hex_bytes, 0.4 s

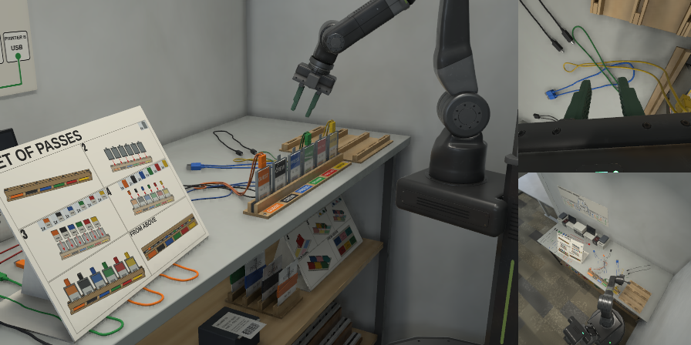R 119 359 1701, -36 93 10, 90 37 -22, 34. Base. Camera 1413, 0 31 95, 100 0 0

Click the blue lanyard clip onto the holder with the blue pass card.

7FB8017FE800800800B076EFAE9804
